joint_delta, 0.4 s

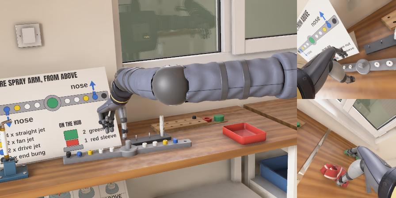R joints 87 40 -62 108 -118 98 -122, 559 -155 1052, 0 0 -100, 100 0 0, 96, tips 15 -12 123, 21 106 124, 4 106 125, -13 107 122, -28 104 102. L joints 83 89 -90 80 77 -48 23, 496 658 882, 0 1 -100, -90 -44 0, 78, tips 15 0 124, 24 -93 125, 6 -93 125, -10 -40 66, -22 -38 59. Torso joints 615. Base. Camera -806 761 1314, 96 -16 -24, -18 -98 -6

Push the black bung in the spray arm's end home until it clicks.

R500500500500500500500500 L488496502542488508520501t500500500i500500500m500500500r500500500l501500499 B500500500
